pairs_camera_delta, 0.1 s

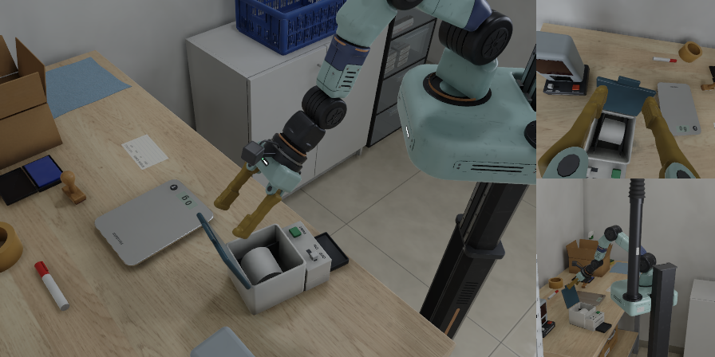R -55 59 763, -62 75 23, -48 -60 64, 55. Camera 796, 1 -73 -68

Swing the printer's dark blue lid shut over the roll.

position x=-29 y=+7 z=-16 rotation rx=-1.2 ry=-0.6 rz=+1.3
